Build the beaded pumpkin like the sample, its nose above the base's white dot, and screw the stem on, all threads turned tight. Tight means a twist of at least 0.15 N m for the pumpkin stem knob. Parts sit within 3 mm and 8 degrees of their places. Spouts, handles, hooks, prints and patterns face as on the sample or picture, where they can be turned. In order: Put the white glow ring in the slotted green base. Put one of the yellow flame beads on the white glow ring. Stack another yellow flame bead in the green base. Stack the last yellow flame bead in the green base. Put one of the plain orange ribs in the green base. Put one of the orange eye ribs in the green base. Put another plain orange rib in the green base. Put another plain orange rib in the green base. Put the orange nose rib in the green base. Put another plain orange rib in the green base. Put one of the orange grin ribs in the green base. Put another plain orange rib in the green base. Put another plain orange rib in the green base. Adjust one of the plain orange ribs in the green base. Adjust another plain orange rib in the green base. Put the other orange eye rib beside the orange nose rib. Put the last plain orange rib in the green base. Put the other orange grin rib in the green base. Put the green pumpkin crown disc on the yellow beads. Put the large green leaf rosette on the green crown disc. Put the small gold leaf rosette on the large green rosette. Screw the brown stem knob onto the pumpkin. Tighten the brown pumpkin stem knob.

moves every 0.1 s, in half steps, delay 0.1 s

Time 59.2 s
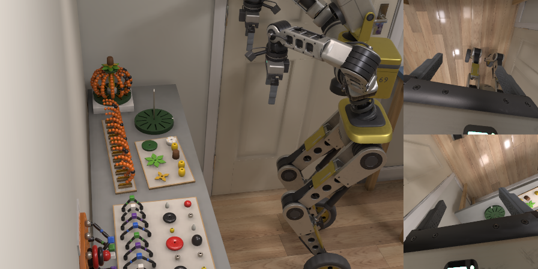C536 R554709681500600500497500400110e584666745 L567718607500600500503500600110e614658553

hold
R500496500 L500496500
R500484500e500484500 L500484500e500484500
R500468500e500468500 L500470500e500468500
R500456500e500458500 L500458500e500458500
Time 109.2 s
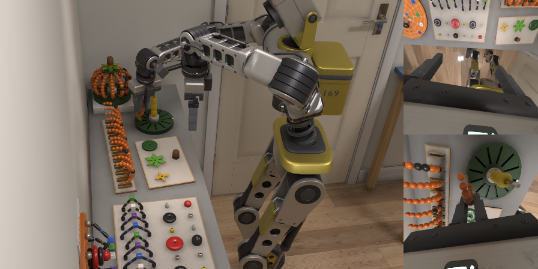C536 R460762641491599510584502553014e518706684 L503689528500600500498500600110e553629477

R558514479502558496500
R544516492499536497500
R528514502501516498500
R514508504
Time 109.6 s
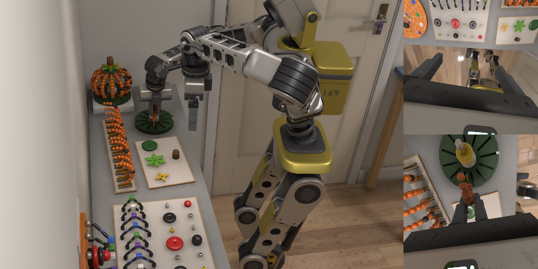C536 R470765638497599513598500521014e520709684 L503689528500600500498500600110e553629477

hold
hold
R500504500
R500508500
R502510501500502500500
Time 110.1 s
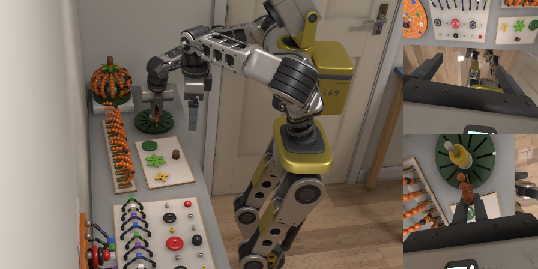C536 R471766638497599514598500520014e521710684 L503689528500600500498500600110e553629477

R502508501
R502512501
R500516500
R500518500499500497500
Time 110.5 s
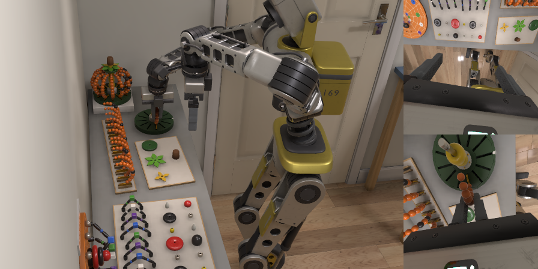C536 R472768638497599514598500519014e522710684 L503689528500600500498500600110e553629477

R500518500
R500512500499500497500
hold
hold
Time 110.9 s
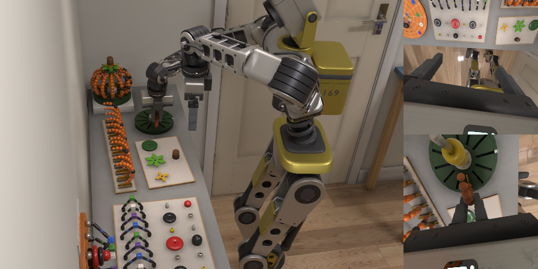C536 R472771638499599514598499519014e522712683 L503689528500600500498500600110e553629477

R502500501500500500510
R502500501500500500509
hold
hold
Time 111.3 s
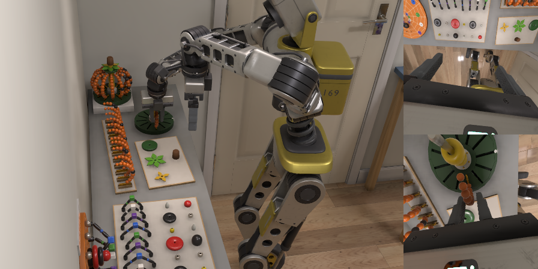C536 R472771638499599514598499519023e522712683 L503689528500600500498500600110e553629477

R500498500
R500486500
R498470499
R498448499
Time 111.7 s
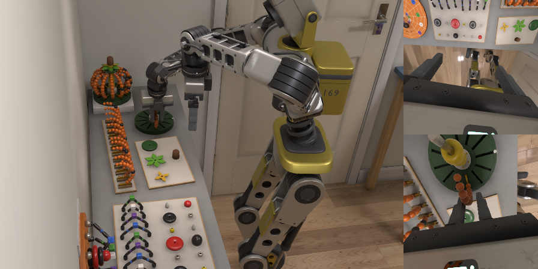C536 R472770638499599514598498519023e522711684 L503689528500600500498500600110e553629477

R497432501500494500500
R492428503500474500500
R484436506499452502500
R471450511499438502500
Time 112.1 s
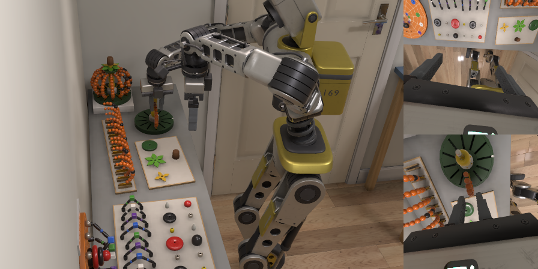C536 R471757639497599513596499527023e520706685 L503689528500600500498500600110e553629477

R456466515499430502500
R443486518497426501500
R436502519497424503500
R435512516497422503500
